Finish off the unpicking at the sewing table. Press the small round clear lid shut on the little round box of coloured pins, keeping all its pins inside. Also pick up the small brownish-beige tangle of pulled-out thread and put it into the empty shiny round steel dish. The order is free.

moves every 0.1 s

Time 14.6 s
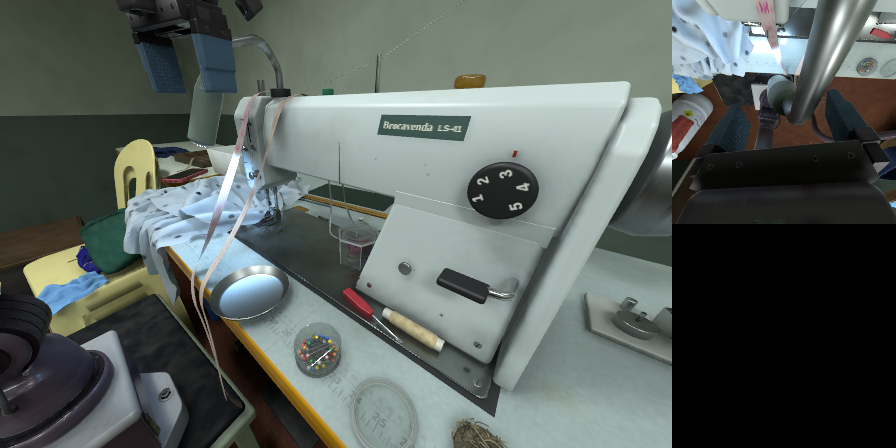C527 R453495336499600503588502453094e400485298

hold
R498499494500501499500
R495498484501504499500
R496498472502508497500
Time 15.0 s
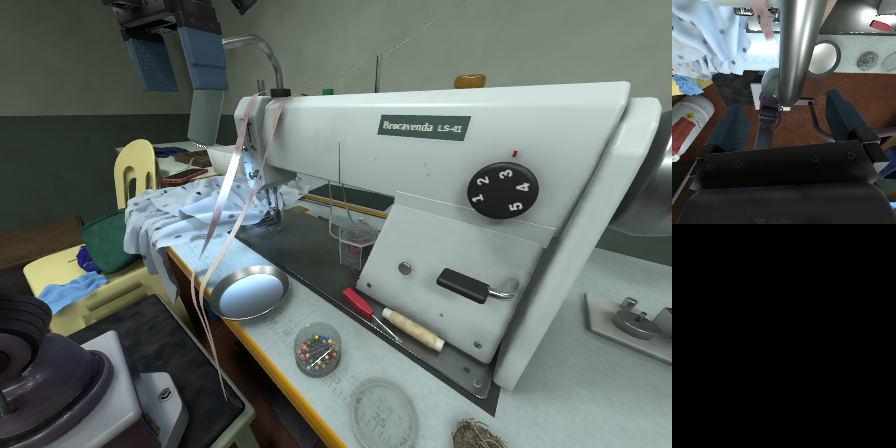C527 R451495331501600504586502449094e397485296

R500501461502513496495
R508508459502516495500
R517516465503517494496
R525522472503517494500
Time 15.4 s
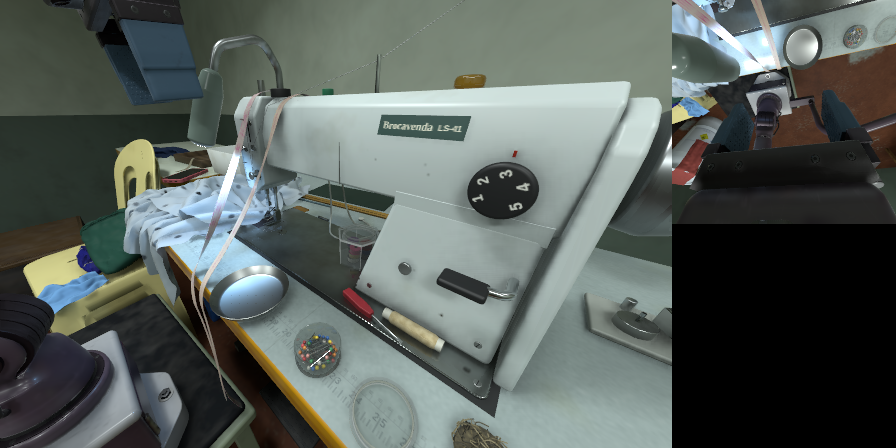C527 R456499316510599507572498431085e389485289

R532526476503517494497
R536528479503516493500
R537529480503517493496
R536529480503517494500
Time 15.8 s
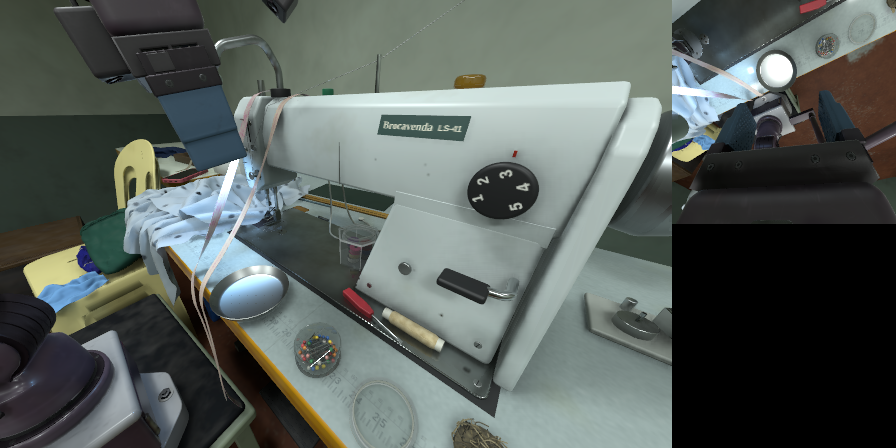C527 R470510308519598508555496417078e390485290

R536529481503517494497
R537529481503517494500
R538530480503517494500
R537530479502516494500
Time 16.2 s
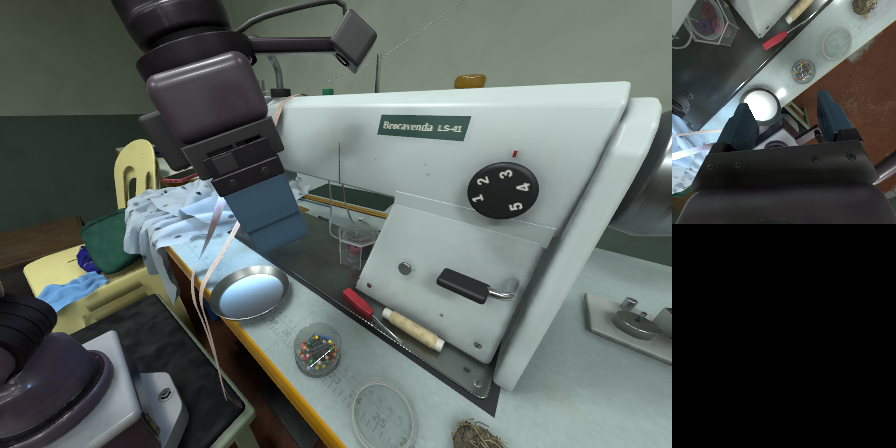C527 R487524298530595506529497404075e396485293

R536531477502515494497
R535532474502514494500
R534533472502513495500
R532532472502511496500
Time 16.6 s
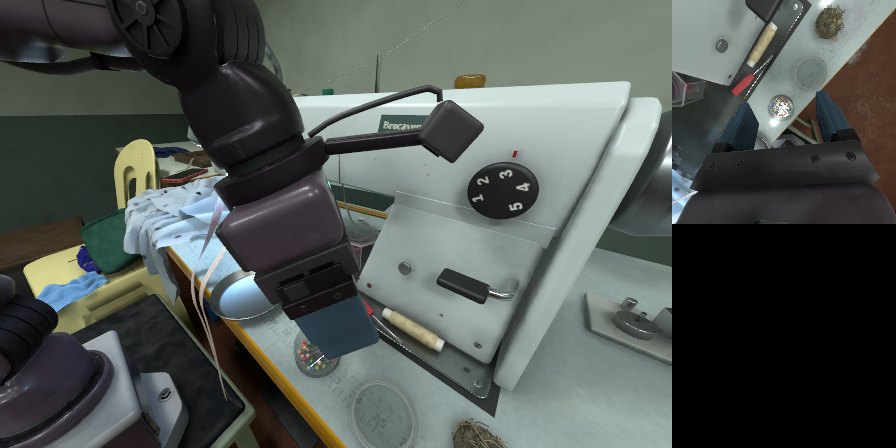C527 R502538286538593502509498400072e407485296

R530531472502509496500
R525526476501507497500
R519519482501505498500
R511512490
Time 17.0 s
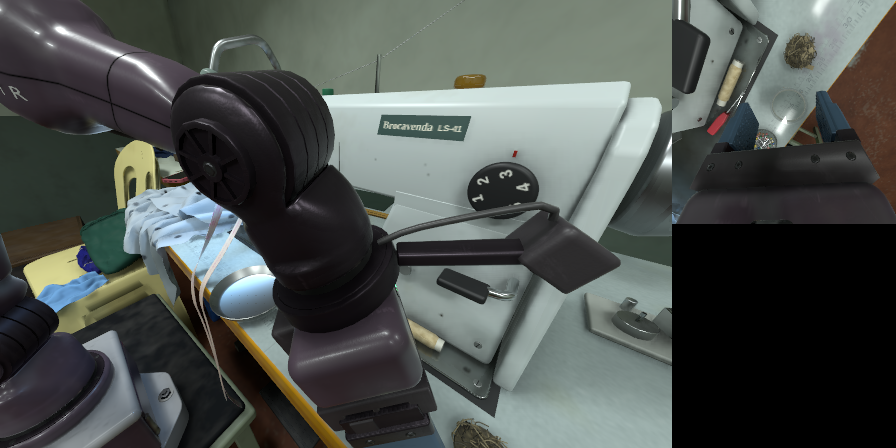C527 R511548277541591500500500400072e419488298

R505506496500501499500
R501503500
R500502501
hold
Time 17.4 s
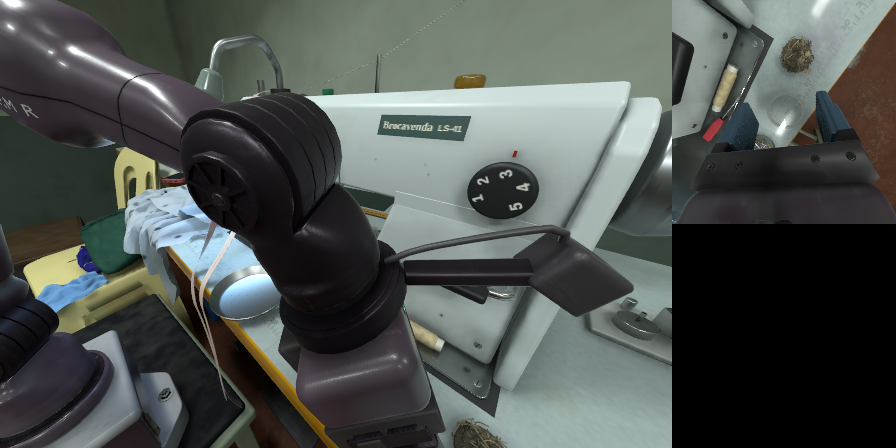C527 R511549277541591500500500400072e421489298

hold
R500508501
R500515501500500500497
R500517501
R500515500
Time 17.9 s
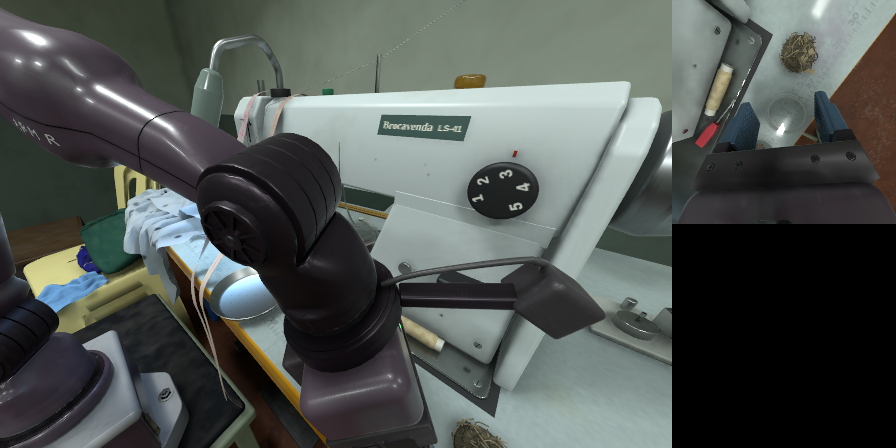C527 R512554277541591500500500400069e422489298

R500510500
R500504500
R500501500
hold
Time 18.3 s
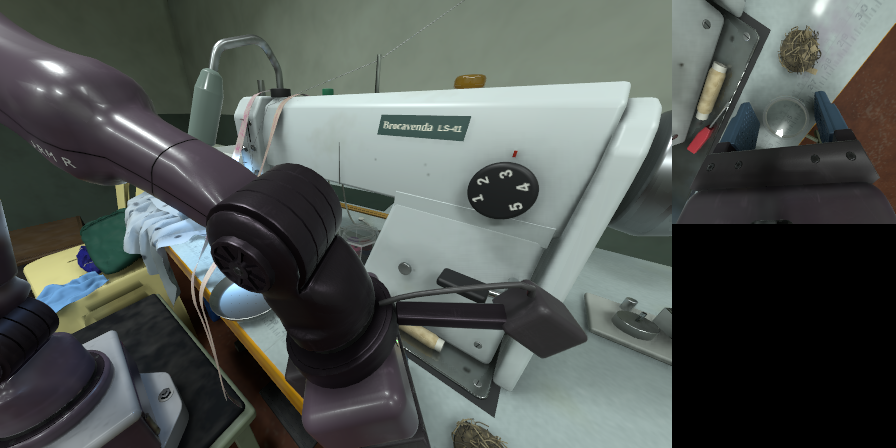C527 R511557277541591500500500400069e423489298

R500500500500500500480
hold
hold
hold
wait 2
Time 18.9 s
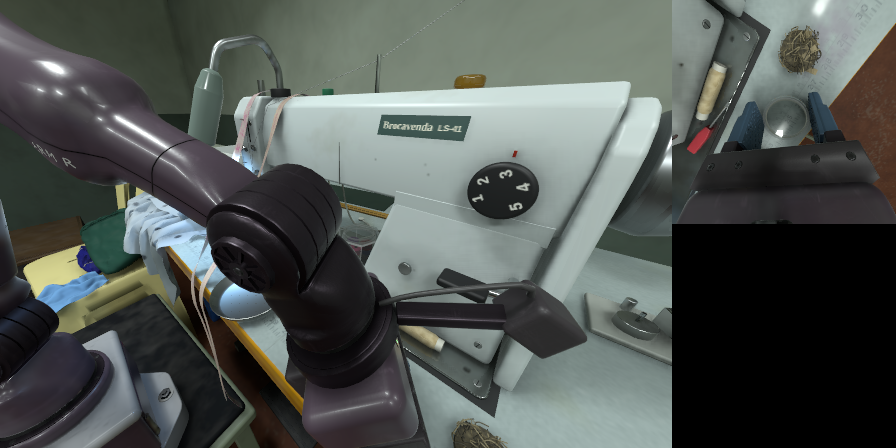C527 R511557277541591500500500400056e423489298

R499492501500500500490
R497483503500499500500
R489478511500496500500
R481479518500493500500
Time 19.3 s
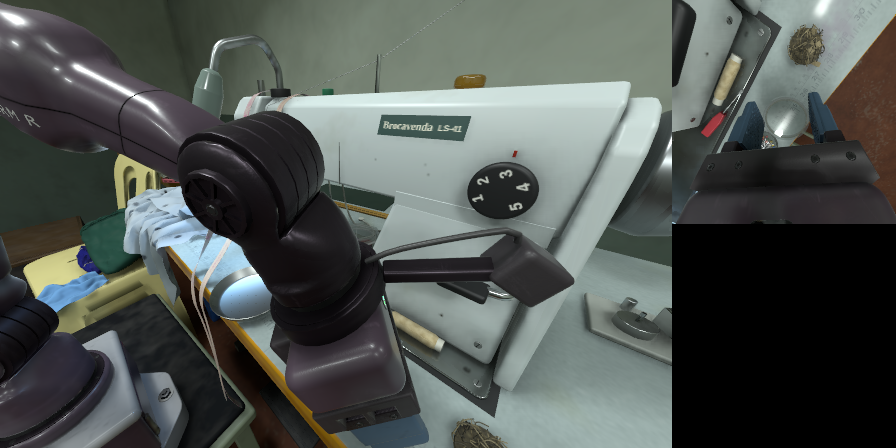C527 R509551279541591501502500400056e419488298

R474488524500491500500
R472498526500490500500
R477503522500493500500
R485504514500496500500
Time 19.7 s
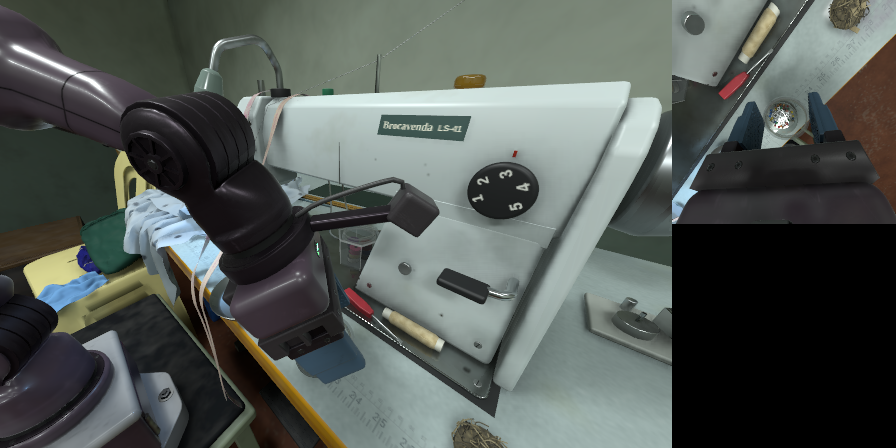C527 R498548290542591506515500401056e406485296

R492504507
R497503503
R500503501
hold
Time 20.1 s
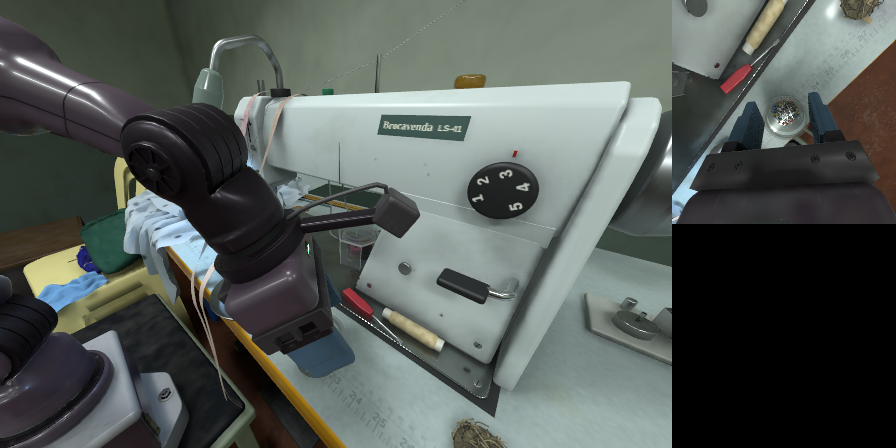C527 R497550291542591506516500401056e405485295

R500502500
hold
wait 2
R500501500
R500502501
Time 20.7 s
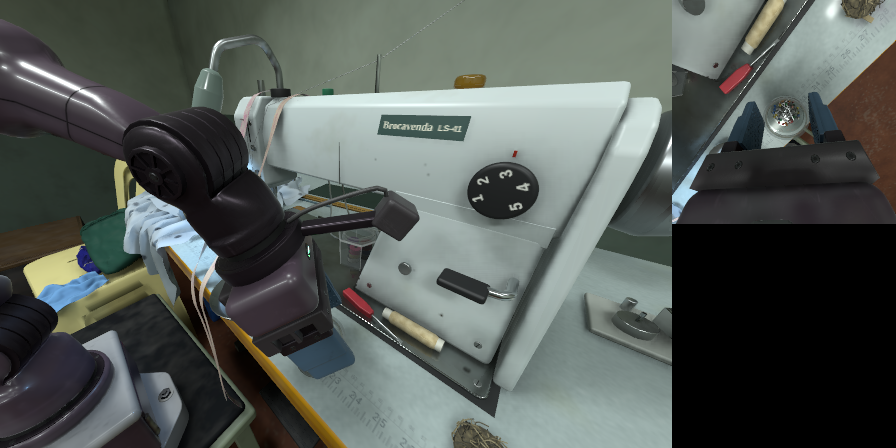C527 R497550291541591506516500401056e405485295

R500504501
R500504500
R500505500
R500506500
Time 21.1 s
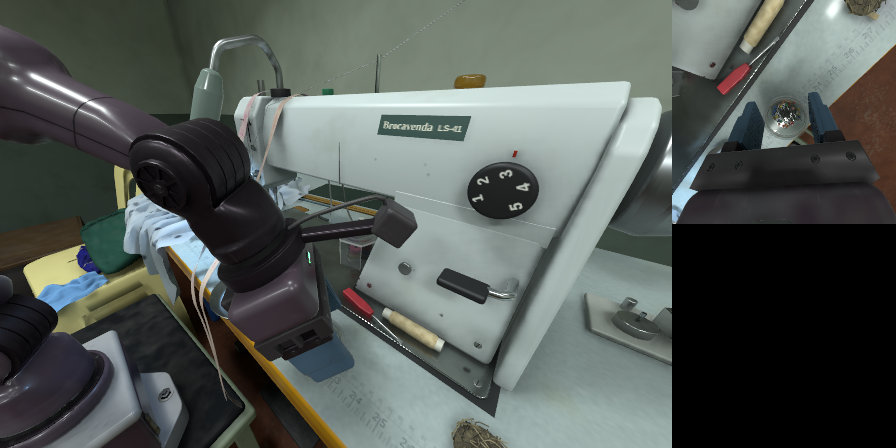C527 R497552291541591506516500401056e405485296

R500506500
R500507500
R500507500
R500507500500500501500
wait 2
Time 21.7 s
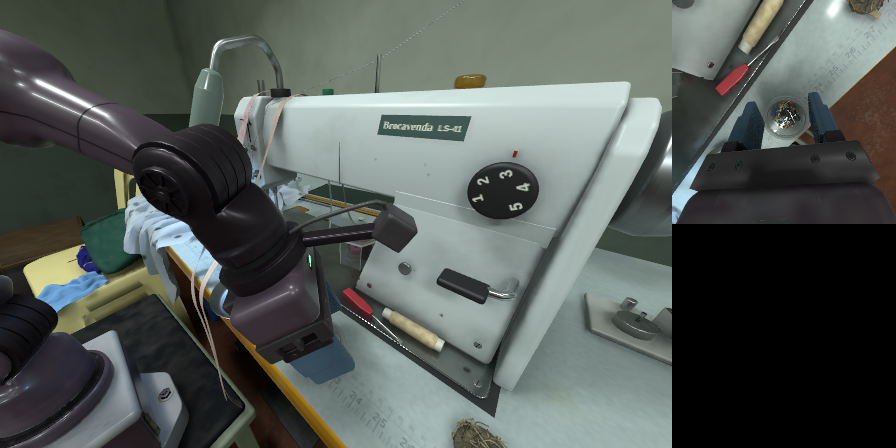C527 R497553291541591507516500401056e406485296

R499503500
R499500500500500500516
hold
R500499500
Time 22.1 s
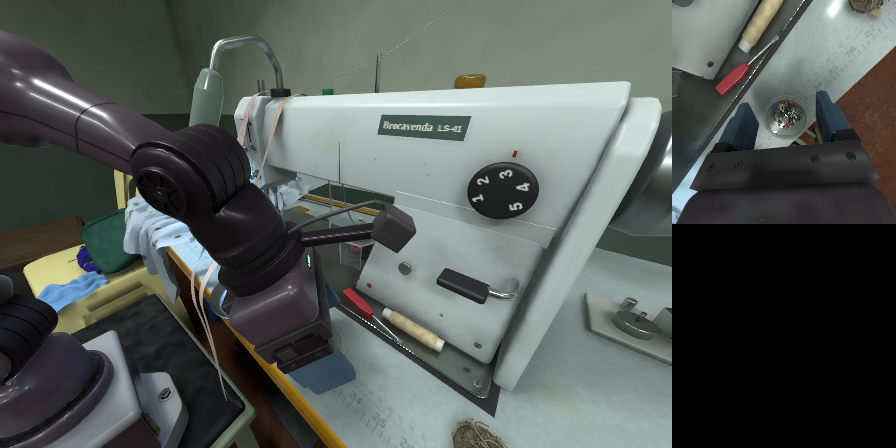C527 R497552291541591507516500401072e405485296

hold
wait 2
R502489498
R506480494500501500503
R519482483500502499500
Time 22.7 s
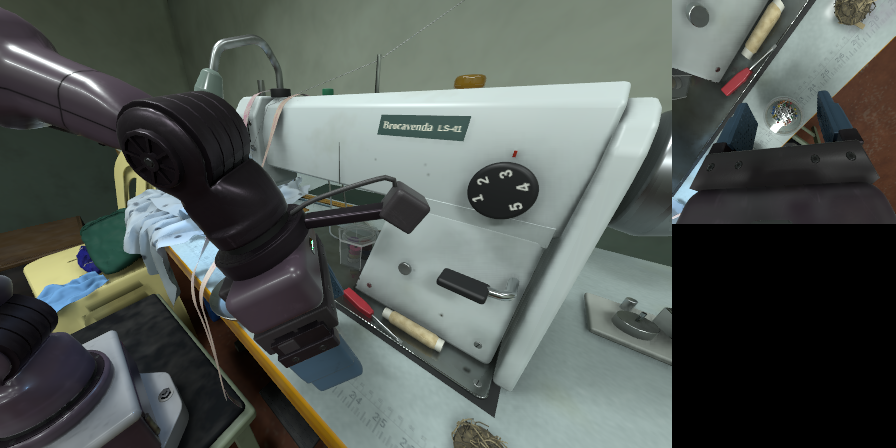C527 R498548290542591506515500401075e405485296

R532492472500503499503
R540499467500504499500
R542502467500504498500
R543504468500504498500
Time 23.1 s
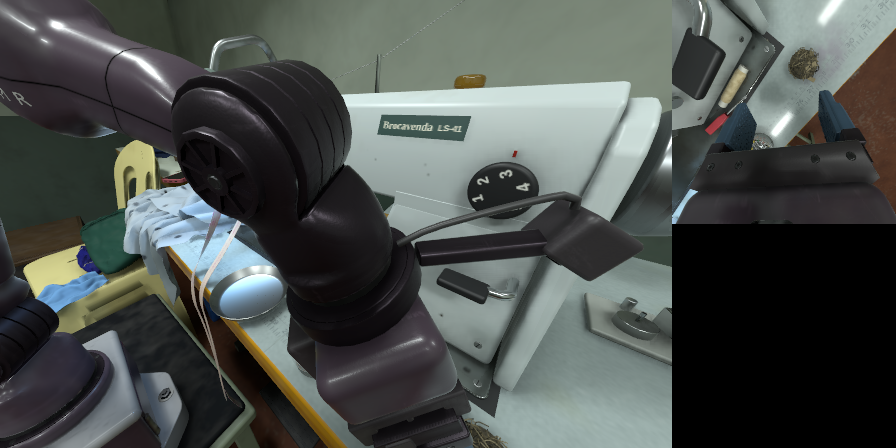C527 R515547276543590504509500400078e422489298

R542506471
R534506479500502499500
R524505487
R513502494
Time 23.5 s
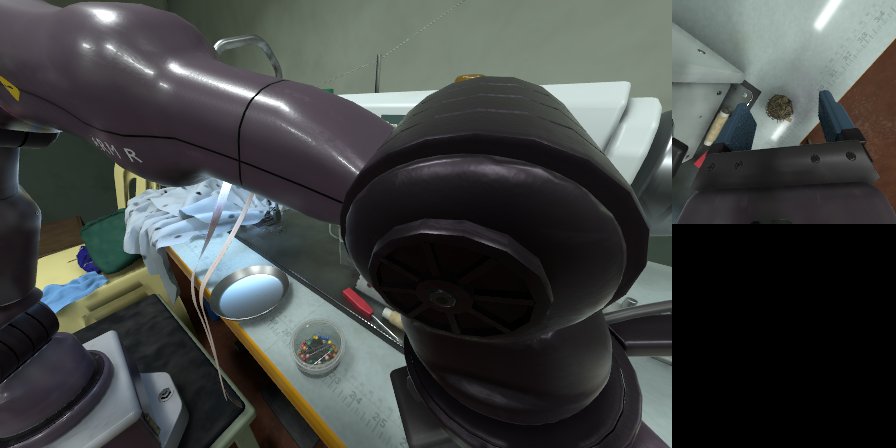C527 R528549268544590503507500400078e437497296

R504501498
hold
R500500500
R500501500
R500507500
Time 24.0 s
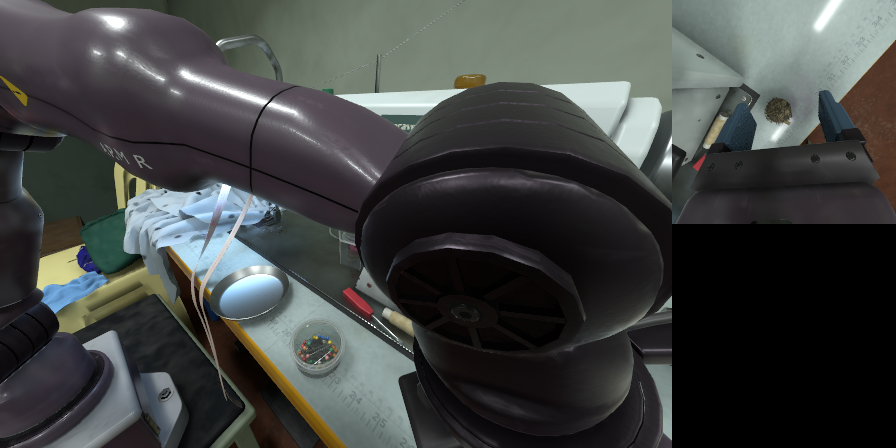C527 R529549268544590503507500400078e438497295

R500514500
R500516500
R500515500
R500510500
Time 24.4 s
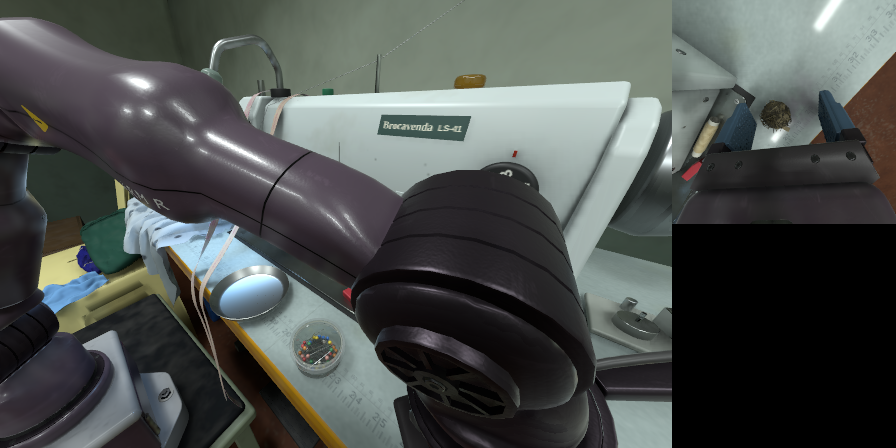C527 R529555268544590503507500400078e439498295

R500505500
hold
hold
R500500500500500500460
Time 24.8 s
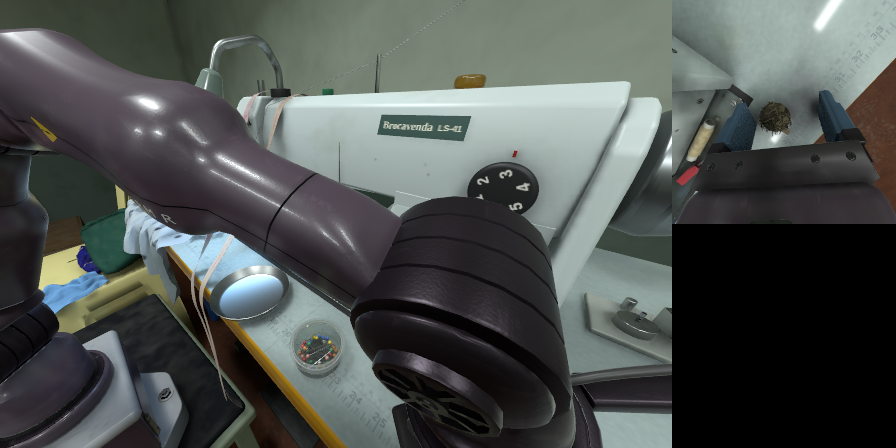C527 R529556268544590503507500400078e439498295

R500500500500500500460
R500500500500500500460
R500500500500500500466
hold
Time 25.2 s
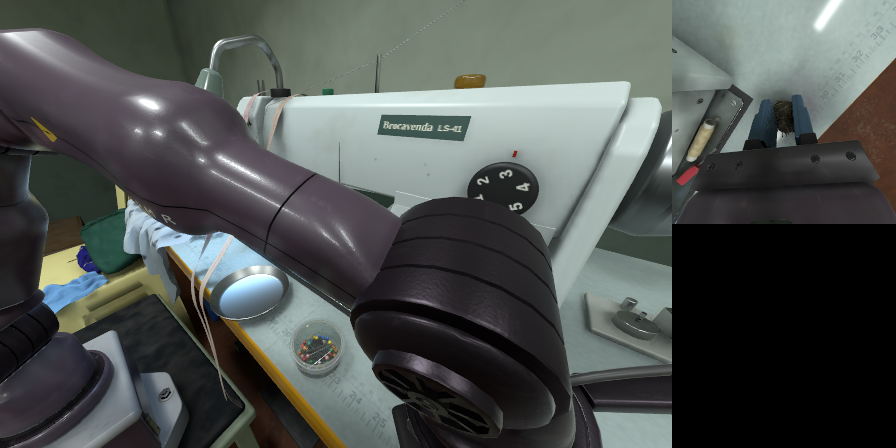C527 R529556268544590503507500400017e439498295

R500500500500500500497
hold
hold
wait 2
R497490501
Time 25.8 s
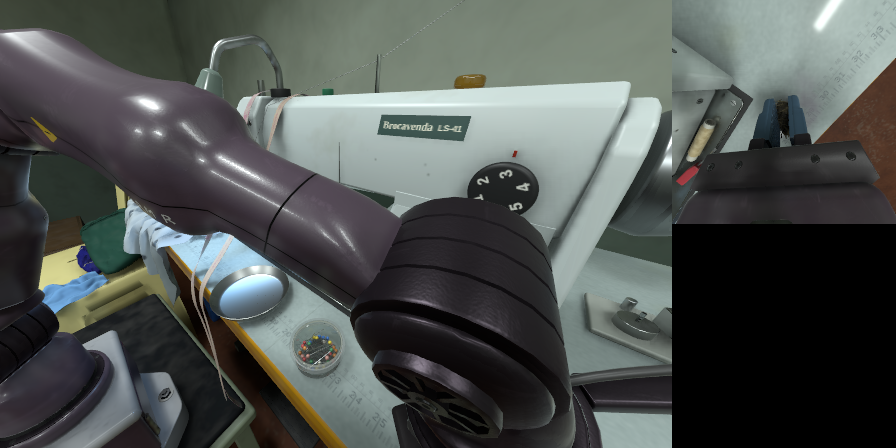C527 R528556268544590503507500400014e439498295

R492479503500500500503
R481472510500498500500
R471472518500496501497
R463481526499494502500
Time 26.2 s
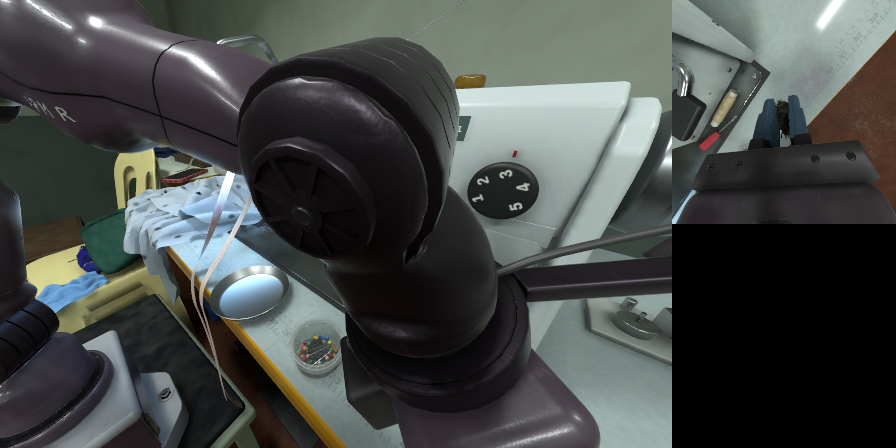C527 R521546272544590504510500400014e430493297

R459492532499493502500
R457498534500492502500
R456499535500492503500
R457500536499491503500
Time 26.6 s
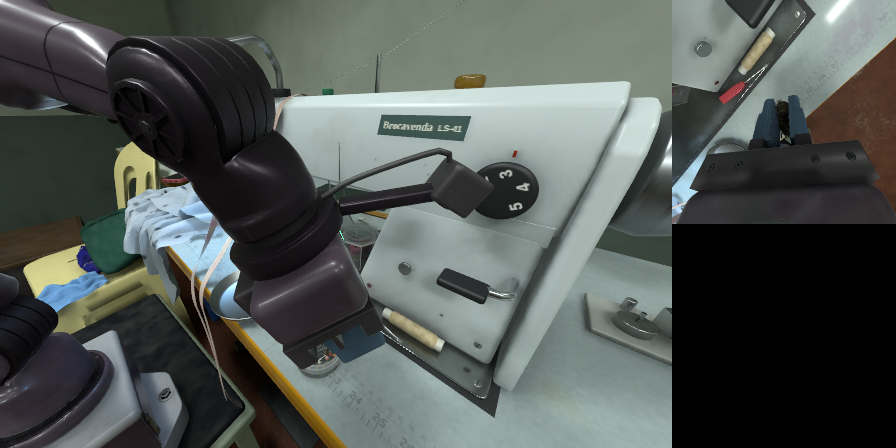C527 R501543287541591508522499402014e411486297

R458501536499491503500
R458502536500491503500
R458503537500490504500
R459507536500491503500
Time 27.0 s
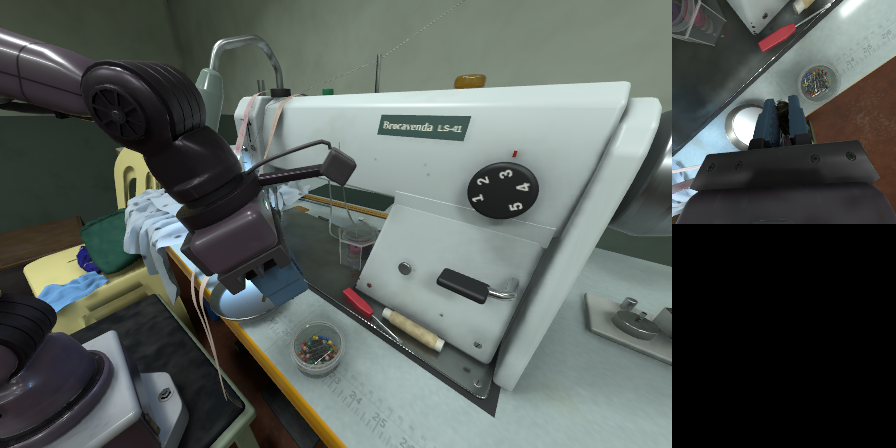C527 R483544303535593513535500406014e394485291

R462510533500493502500
R470510525500496502500
R480508518500497502500
R490505509
